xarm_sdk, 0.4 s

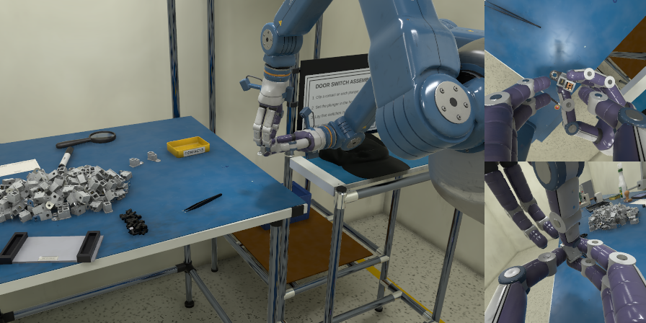R 582 167 124, 0 100 -1, 95 0 -31, 2, tips 0 -6 143, 12 17 148, -12 9 146. L 580 173 155, 12 3 -99, 61 -79 5, 33, tips 0 25 145, 12 -26 146, -12 -25 146. Camera -349 734 564, 81 -43 -40, -46 -89 1
right.set_servo_cartesian([581.6, 167.1, 124.4, -91.3, -71.6, 1.3])
right.set_gripper_position(13)
right.move_thumb(0.0, -6.4, 142.9)
right.move_index(11.5, 16.6, 148.4)
right.move_middle(-11.5, 8.6, 145.9)
left.set_servo_cartesian([580.4, 173.1, 155.2, 177.0, -6.5, 38.3])
left.set_gripper_position(225)
left.move_thumb(0.0, 24.9, 144.9)
left.move_index(11.5, -25.9, 146.4)
left.move_middle(-11.5, -25.4, 146.1)

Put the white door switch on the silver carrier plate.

right.set_servo_cartesian([581.5, 167.5, 124.4, -91.3, -71.6, 1.4])
right.set_gripper_position(0)
right.move_thumb(0.0, 4.9, 137.1)
right.move_index(11.5, 4.0, 144.8)
right.move_middle(-11.5, 5.5, 145.0)
left.set_servo_cartesian([580.7, 172.7, 143.8, 168.8, -4.8, 42.0])
left.set_gripper_position(235)
left.move_thumb(0.0, 26.0, 146.0)
left.move_index(11.5, -26.4, 146.9)
left.move_middle(-11.5, -25.6, 146.1)
